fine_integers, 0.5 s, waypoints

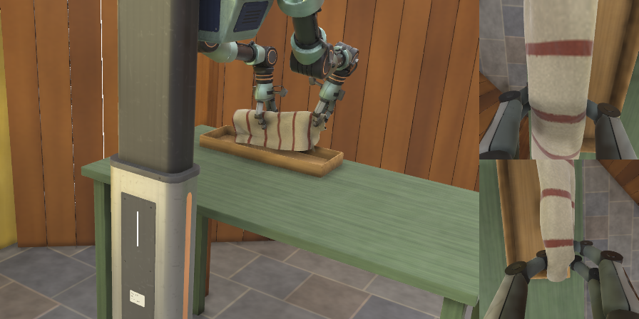R 611 -90 130, 0 27 -96, 100 0 0, 3, tips 0 -8 144, 12 19 144, -12 5 143. L 607 100 81, 0 -11 -99, -100 0 0, 22, tips 0 13 142, 12 -19 147, -12 -32 148. Base. Camera -1148 -851 660, 81 48 -34, 53 -85 6
61108,-8966,12961,-20742,-20678,-2871,319,0,-838,14381,1151,1852,14384,-1152,530,14310,60728,10035,8126,21618,-21648,1255,2179,0,1335,14166,1152,-1923,14719,-1151,-3185,14813,0,0,0

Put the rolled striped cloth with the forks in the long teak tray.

58706,-8512,11231,-20763,-20725,-2828,0,0,113,13970,1152,359,13783,-1151,-264,13914,57752,10096,4364,21658,-21679,1129,320,0,346,13684,1151,-1671,14653,-1151,-3141,14798,5,8,0
